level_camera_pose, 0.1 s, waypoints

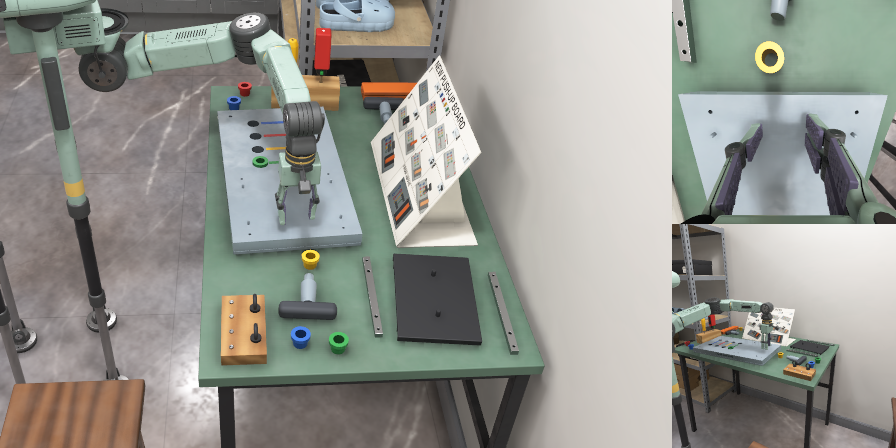R -18 1116 1368, -2 100 1, -98 -1 -18, 54. Base. Camera 1197, 4 64 77, 100 -6 0
R495779592498600501402499482054 B500500500

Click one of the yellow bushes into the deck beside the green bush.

R501780579500600500401500484054
